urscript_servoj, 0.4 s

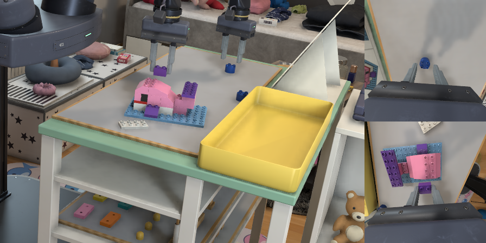R joints -44 54 -40 98 16 43 77, 473 -105 106, 0 0 -100, -96 -26 0, 31. L joints 31 53 26 82 -50 55 -79, 538 308 57, 0 0 -100, -99 10 0, 42. Torso joints 535. Base. Camera 1007 -1461 545, -30 88 -37, 92 36 12
servoj([-0.7596, 0.9398, -0.7008, 1.7128, 0.2854, 0.7474, 1.3493]) # right
rq_move(184) # right
servoj([0.5345, 0.9167, 0.4481, 1.4273, -0.8714, 0.9546, -1.3771]) # left
rq_move(159) # left
set_torso([0.535])
set_base([0.000, 0.000, 0.0000])

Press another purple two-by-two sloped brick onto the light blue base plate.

servoj([-0.7425, 0.9632, -0.6860, 1.7113, 0.2951, 0.7217, 1.3414]) # right
rq_move(254) # right
